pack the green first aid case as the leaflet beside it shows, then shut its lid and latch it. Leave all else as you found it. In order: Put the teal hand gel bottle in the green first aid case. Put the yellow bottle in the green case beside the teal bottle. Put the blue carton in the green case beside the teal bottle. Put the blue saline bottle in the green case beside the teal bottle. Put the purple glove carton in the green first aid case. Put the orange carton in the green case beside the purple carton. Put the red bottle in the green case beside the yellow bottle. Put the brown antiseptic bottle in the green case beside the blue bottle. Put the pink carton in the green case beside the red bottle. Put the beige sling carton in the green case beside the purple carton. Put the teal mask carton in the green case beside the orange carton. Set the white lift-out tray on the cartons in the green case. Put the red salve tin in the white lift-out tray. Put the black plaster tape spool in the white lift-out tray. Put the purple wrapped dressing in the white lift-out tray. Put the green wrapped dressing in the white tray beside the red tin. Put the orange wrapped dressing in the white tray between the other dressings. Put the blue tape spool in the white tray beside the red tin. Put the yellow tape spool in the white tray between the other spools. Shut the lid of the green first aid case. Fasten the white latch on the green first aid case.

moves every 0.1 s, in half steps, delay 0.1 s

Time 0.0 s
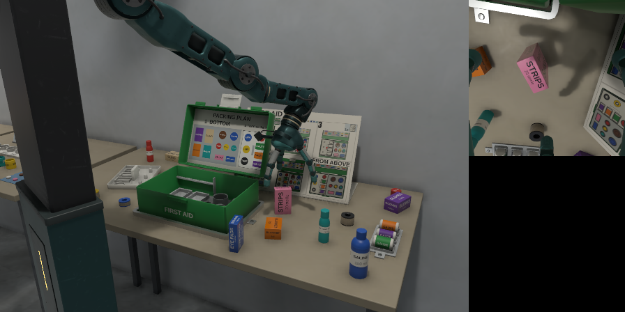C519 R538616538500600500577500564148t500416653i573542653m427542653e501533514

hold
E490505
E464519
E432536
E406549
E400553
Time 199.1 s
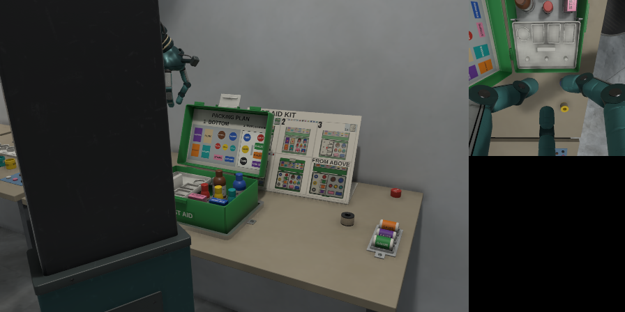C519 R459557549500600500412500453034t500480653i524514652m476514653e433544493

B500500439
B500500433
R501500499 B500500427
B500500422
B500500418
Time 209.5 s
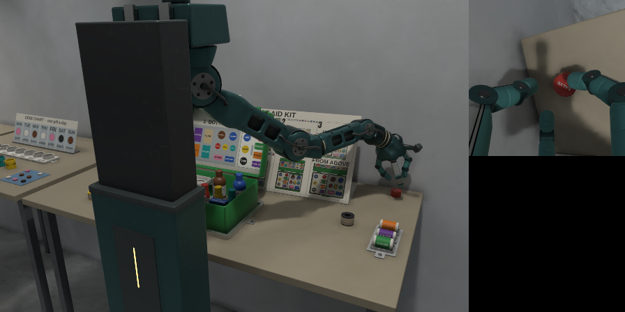C519 R635630562539591512412541474043t500480653i530517652m470517653e538584521

R509536492
R507542493
R502538498
R500532500
R498522502
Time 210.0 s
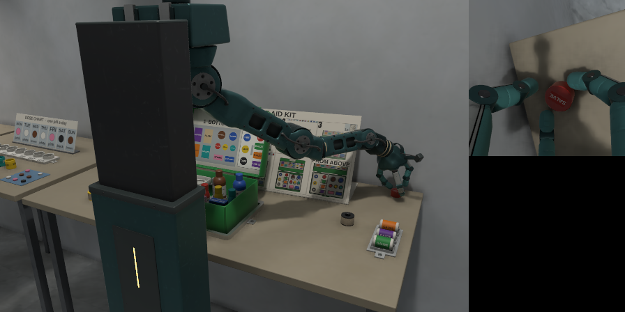C519 R637639561539591512412541474043t500480653i530517652m470517653e540582521

R498510502
hold
R500500500
hold
Ri496498501m504498501
Ri497498501m503498501
Ri497498501m503498501
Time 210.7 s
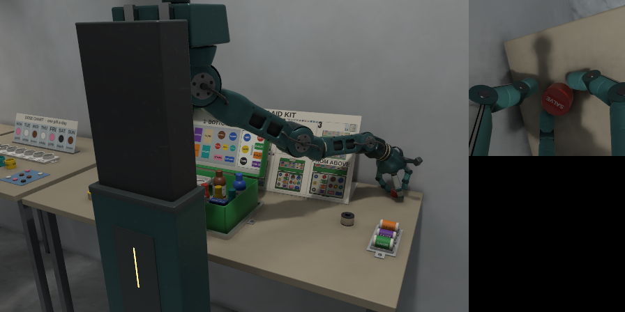C519 R636640561539591512412541474041t500480653i529517653m471516653e540581521

Ri496498501m504498501
Ri496498500m505497500
Ri495497500m505497500
Ri494497499m506497499
Rm506496498
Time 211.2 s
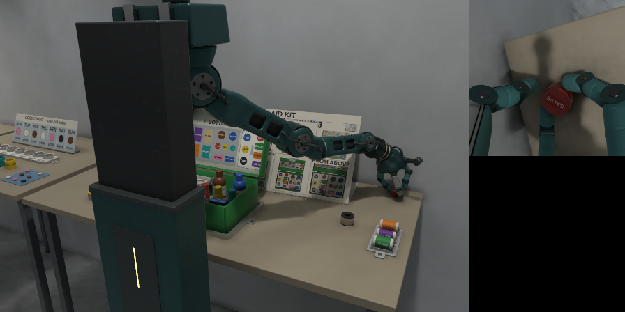C519 R636640561539591512412541474033t500480653i524514654m477513654e540581521

Ri495497499m507496498
hold
Rm506497498
Ri494497498
Rm505498498
R500498500
R500486500
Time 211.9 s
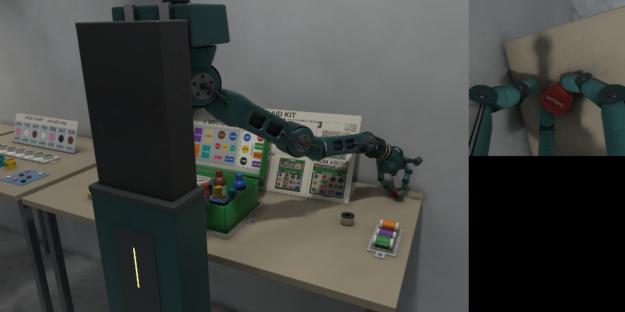C519 R636640561539591512412541474032t500480652i524514654m478513654e540581521

R500472500
R500466500
R500468500
R500482500
hold
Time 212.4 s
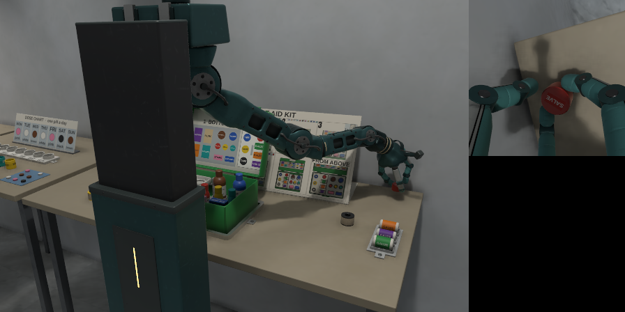C519 R637633561539591512413541474032t500480652i524514654m478513654e539583521

R500500500
hold
R500498500
R500492500e500492500
R500480500e500480500
R500464500e500464500
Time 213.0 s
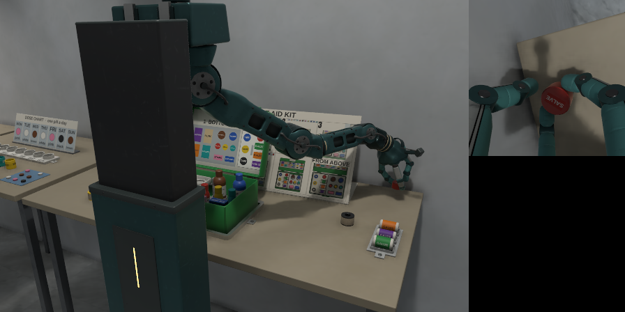C519 R637631561539591512412541474032t500480652i524514654m478513654e540581521

R498454498e500456500
R498444498e500452500
R500444500e500452500
R500446500e502452502
R500450500e500454500
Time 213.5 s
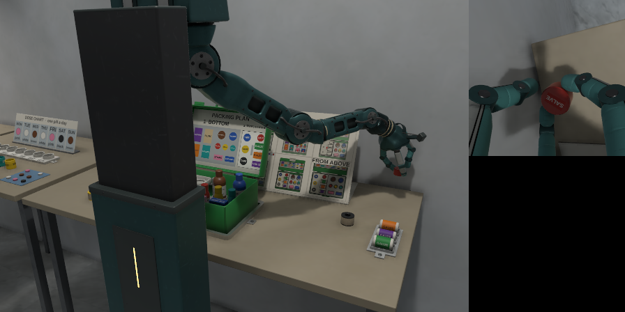C519 R637618561539591512413541474032t500480652i524514654m478513654e539569521

R500454500e500454500
R500456500e500454502
R500456500e500454500
R498454500e500454500
R498454500e500454500
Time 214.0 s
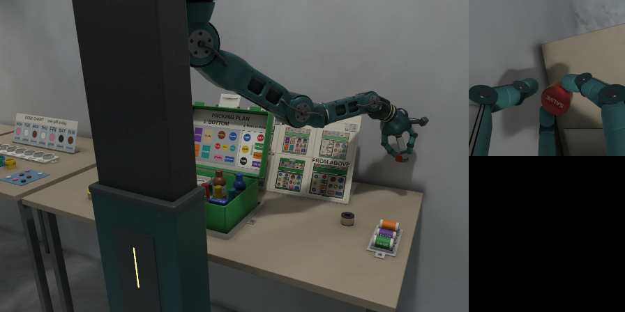C519 R637606561539591512412541474032t500480652i524514654m478513654e539557521

R500458500e500452502
R500470500e502454502
R500484500
hold
hold
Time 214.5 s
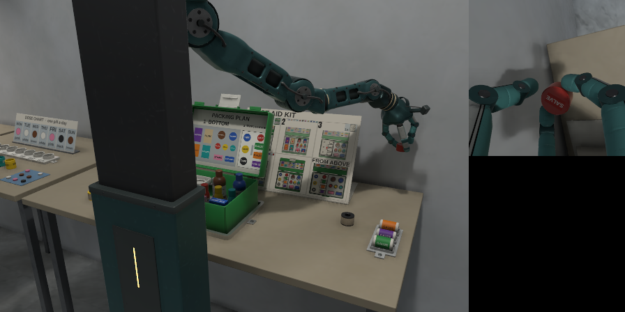C519 R636600561539591512412541474032t500480652i524514654m478513654e539549521

hold
hold
hold
B494500500
B480500500
B464500500
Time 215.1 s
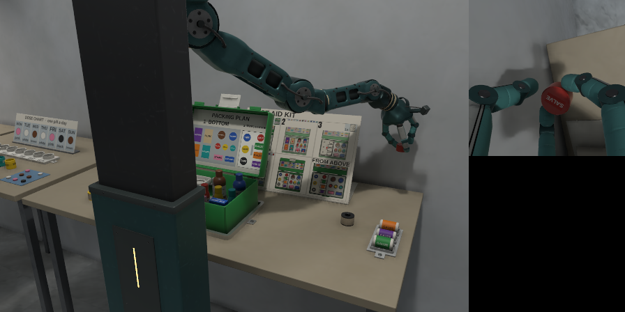C519 R636600560539591512412541474032t500480652i524514654m478513654e538549518

B453500499
B453500499
B463500499
B480500500
B495500496
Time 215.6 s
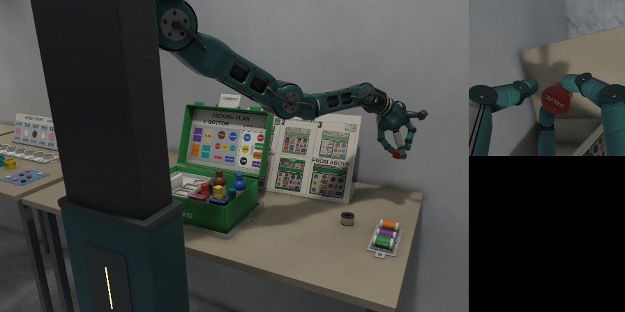C519 R625598539539591513413541474032t500480652i524514654m478513654e528549501

B501500485
B502500469
R501498494 B500500454
R498492484 B500500443
B499500434
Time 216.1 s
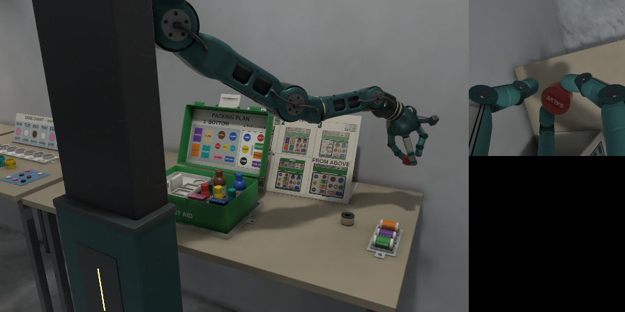C519 R634600525540591508410541482032t500480652i524514654m478513654e534549492

B500500427
R501504504 B500500423
B500500422
B500500425
B500500430
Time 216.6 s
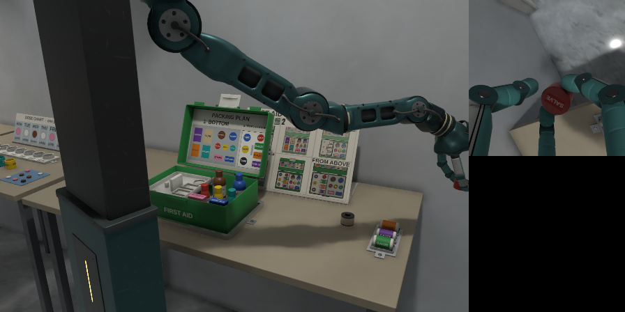C519 R646600474540591497409541507032t500480652i524514654m478513654e541549469

B500500438
R501498504 B500500448
B500500461
B500500475
R500500503 B500500490
